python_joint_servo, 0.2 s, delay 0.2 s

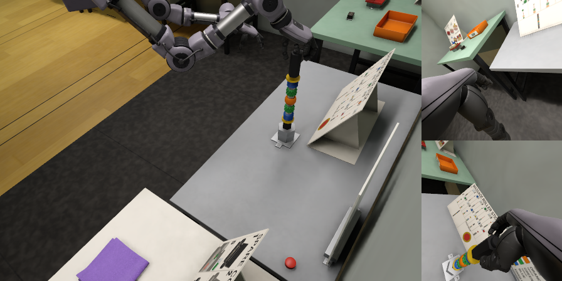R joints 30 7 93 -2 -88 14, 612 -343 1114, 0 1 -100, 96 -28 0, 49, tips 15 15 124, 23 79 125, 5 79 125, -11 40 67, -27 38 60. L joints 24 -10 52 -16 -40 10, 612 171 848, 0 0 -100, -100 0 0, 96, tips 15 12 123, 26 -105 124, 5 -106 125, -16 -106 122, -40 -102 103. Torso joints 609. Base. Camera 194 -1187 1705, 8 68 -73, 97 -21 -8
right.servo_j([0.532, 0.128, 1.630, -0.033, -1.536, 0.242])
right.gripper.move(0.049)
right.move_thumb(0.015, 0.015, 0.124)
right.move_index(0.023, 0.079, 0.125)
right.move_middle(0.005, 0.079, 0.125)
right.move_ring(-0.011, 0.040, 0.067)
right.move_little(-0.027, 0.038, 0.060)
left.servo_j([0.428, -0.177, 0.903, -0.271, -0.700, 0.171])
left.gripper.move(0.096)
left.move_thumb(0.015, 0.012, 0.123)
left.move_index(0.026, -0.105, 0.124)
left.move_middle(0.005, -0.106, 0.125)
left.move_ring(-0.016, -0.106, 0.122)
left.move_little(-0.040, -0.102, 0.103)
torso.move(0.609)
base.move(0.000, 0.000, 0.000)

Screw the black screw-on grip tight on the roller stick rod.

right.servo_j([0.531, 0.152, 1.641, 0.041, -1.535, 0.162])
right.gripper.move(0.039)
right.move_thumb(0.015, 0.020, 0.124)
right.move_index(0.023, 0.074, 0.125)
right.move_middle(0.005, 0.074, 0.125)
left.servo_j([0.428, -0.176, 0.904, -0.270, -0.701, 0.170])
